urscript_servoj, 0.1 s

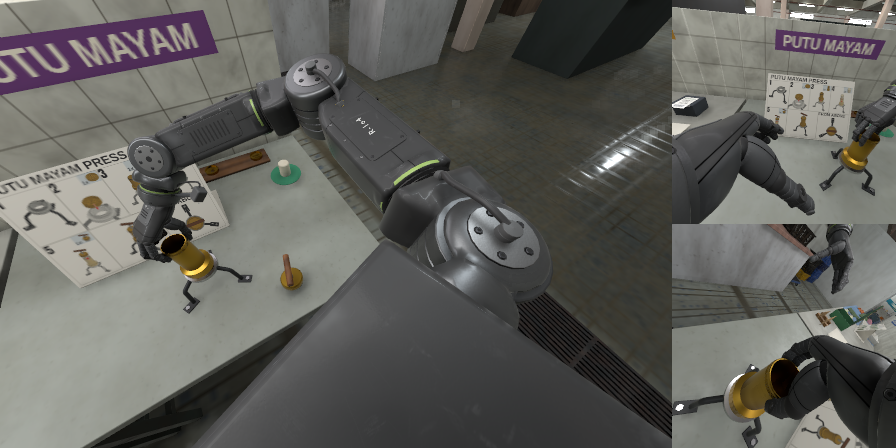R joints 96 23 -108 82 127 -50 -54, 518 7 193, 0 -2 -100, -13 99 -2, 43, tips 11 12 104, 21 68 105, 5 67 104, -9 33 52, -18 34 47. L joints 22 101 -34 127 110 -20 38, 442 271 281, 6 -70 -71, -100 -9 0, 81, tips 13 10 103, 18 -89 104, 3 -90 105, -11 -90 102, -24 -88 86. Torso joints 786. Base. Camera 102 -53 625, 38 -42 -82, -74 -68 0
servoj([1.6706, 0.4029, -1.8929, 1.4356, 2.2149, -0.8682, -0.9485]) # right
rq_move(119) # right
set_thumb([0.011, 0.012, 0.104]) # right
set_index([0.021, 0.068, 0.105]) # right
set_middle([0.005, 0.067, 0.104]) # right
set_ring([-0.009, 0.033, 0.052]) # right
set_little([-0.018, 0.034, 0.047]) # right
servoj([0.3859, 1.7698, -0.5988, 2.2094, 1.9118, -0.3466, 0.6639]) # left
rq_move(0) # left
set_thumb([0.013, 0.010, 0.103]) # left
set_index([0.018, -0.089, 0.104]) # left
set_middle([0.003, -0.090, 0.105]) # left
set_ring([-0.011, -0.090, 0.102]) # left
set_little([-0.024, -0.088, 0.086]) # left
set_torso([0.786])
set_base([0.000, 0.000, 0.0000])

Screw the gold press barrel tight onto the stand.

servoj([1.9699, 0.3479, -2.2883, 1.7066, 1.9703, -0.3431, -0.0604]) # right
rq_move(166) # right
set_thumb([0.016, 0.048, 0.092]) # right
set_index([0.018, 0.049, 0.101]) # right
set_middle([0.005, 0.049, 0.099]) # right
set_ring([-0.009, 0.033, 0.050]) # right
set_little([-0.018, 0.034, 0.045]) # right
servoj([0.3885, 1.7668, -0.5994, 2.2045, 1.9174, -0.3515, 0.6580]) # left
set_base([0.000, 0.000, -0.0001])
